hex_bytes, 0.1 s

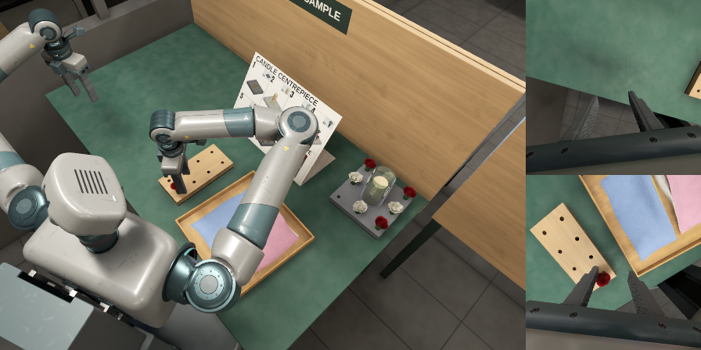R -242 933 576, 1 100 -1, -2 -1 -100, 60. L -595 839 860, 0 100 0, 92 0 -39, 61. Base. Camera 1078, 1 84 54, 100 -1 0

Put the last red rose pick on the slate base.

78F7C88608047FC80F87380080080080080080085A800800800
